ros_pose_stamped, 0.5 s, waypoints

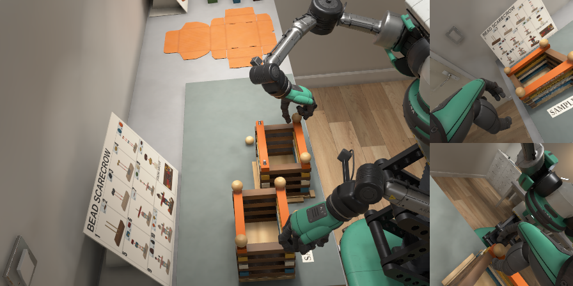R 435 -76 1010, 0 -1 -100, -95 -32 1, 36, tips 15 21 125, 24 72 125, 6 72 125, -10 41 65, -22 39 60. L 491 397 1050, 0 -1 -100, -100 1 0, 44, tips 15 -17 125, 24 -76 125, 6 -77 125, -10 -40 66, -22 -39 59. Base. Camera 624 979 1886, 4 -74 -67, -100 3 -10
right_pose: {position: {x: 0.4348, y: -0.0759, z: 1.0097}, orientation: {x: 0.811, y: -0.584, z: 0.001, w: 0.005}}
right_gripper: {position: 0.0363}
right_thumb: {thumb_x: 0.0147, thumb_y: 0.0207, thumb_z: 0.1246}
right_index: {index_x: 0.0237, index_y: 0.0720, index_z: 0.1254}
right_middle: {middle_x: 0.0060, middle_y: 0.0720, middle_z: 0.1254}
right_ring: {ring_x: -0.0098, ring_y: 0.0406, ring_z: 0.0655}
right_little: {little_x: -0.0217, little_y: 0.0391, little_z: 0.0599}
left_pose: {position: {x: 0.4910, y: 0.3971, z: 1.0496}, orientation: {x: 0.705, y: -0.709, z: 0.004, w: 0.005}}
left_gripper: {position: 0.0441}
left_thumb: {thumb_x: 0.0151, thumb_y: -0.0171, thumb_z: 0.1245}
left_index: {index_x: 0.0239, index_y: -0.0759, index_z: 0.1254}
left_middle: {middle_x: 0.0063, middle_y: -0.0766, middle_z: 0.1254}
left_ring: {ring_x: -0.0099, ring_y: -0.0404, ring_z: 0.0658}
left_little: {little_x: -0.0216, little_y: -0.0393, little_z: 0.0591}
base: {forward: 0.0000, left: 0.0000, turn_left: 0.000}

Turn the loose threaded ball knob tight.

right_pose: {position: {x: 0.4342, y: -0.0754, z: 1.0091}, orientation: {x: 0.796, y: -0.605, z: 0.001, w: 0.006}}
right_gripper: {position: 0.0221}
right_thumb: {thumb_x: 0.0148, thumb_y: 0.0287, thumb_z: 0.1246}
right_index: {index_x: 0.0237, index_y: 0.0645, index_z: 0.1255}
right_middle: {middle_x: 0.0059, middle_y: 0.0645, middle_z: 0.1254}
right_ring: {ring_x: -0.0098, ring_y: 0.0406, ring_z: 0.0649}
right_little: {little_x: -0.0216, little_y: 0.0391, little_z: 0.0600}
left_pose: {position: {x: 0.4906, y: 0.3973, z: 1.0496}, orientation: {x: 0.705, y: -0.709, z: 0.004, w: 0.005}}
left_thumb: {thumb_x: 0.0152, thumb_y: -0.0165, thumb_z: 0.1244}
left_index: {index_x: 0.0239, index_y: -0.0760, index_z: 0.1253}
left_middle: {middle_x: 0.0063, middle_y: -0.0767, middle_z: 0.1253}
left_ring: {ring_x: -0.0099, ring_y: -0.0402, ring_z: 0.0655}
left_little: {little_x: -0.0213, little_y: -0.0391, little_z: 0.0588}
base: {forward: -0.0001, left: 0.0000, turn_left: 0.000}
